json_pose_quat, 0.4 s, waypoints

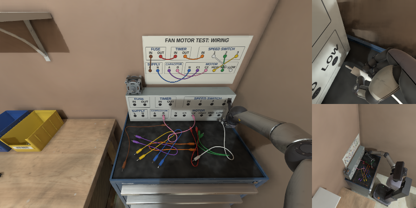R 674 -336 998, 52 43 -74, 4 -88 -48, 2, tips 14 28 90, 15 48 92, 6 38 53, -8 37 47. Base. Head 6 38. Camera 137 6 1531, 78 8 -61, 10 -100 0
{"arm": {"position": [0.674, -0.336, 0.998], "rotation": [0.244, -0.931, 0.046, -0.267], "gripper": 0.002, "thumb": [0.014, 0.028, 0.090], "index": [0.015, 0.048, 0.092], "middle": [0.006, 0.038, 0.053], "ring": [-0.008, 0.037, 0.047]}, "base": [0.000, 0.000, 0.000], "head": [0.099, 0.661]}

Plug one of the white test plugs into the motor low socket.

{"arm": {"position": [0.692, -0.333, 0.993], "rotation": [0.233, -0.926, 0.075, -0.287], "gripper": 0.001, "thumb": [0.015, 0.034, 0.088], "index": [0.016, 0.042, 0.088], "middle": [0.006, 0.037, 0.053], "ring": [-0.008, 0.036, 0.047]}, "head": [0.086, 0.661]}
